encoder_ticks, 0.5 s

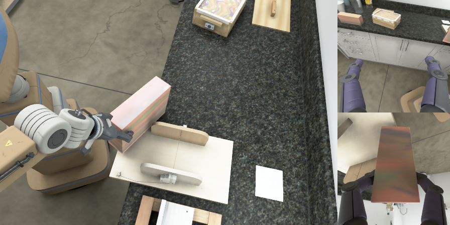R joints 126 82 -123 121 -58 2 6, 395 -380 152, 44 29 -85, -55 83 0, 60, tips 0 -36 146, 0 40 147. L joints 43 131 -61 144 0 6 -165, 336 382 282, 79 -37 -50, -36 -93 12, 126, tips 0 75 146, 0 -74 147. Torso joints 583. Camera 403 -701 831, 19 42 -88, 95 -31 6
3478,2979,652,3423,1389,2074,2120,60,0,-36,146,0,40,147,2537,3544,1356,3686,2050,2122,171,126,0,75,146,0,-74,147,583

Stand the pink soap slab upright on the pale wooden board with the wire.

3436,3009,637,3258,1407,2223,1817,45,0,-7,137,0,-5,131,2534,3539,1361,3684,2048,2119,172,126,0,75,146,0,-74,147,584
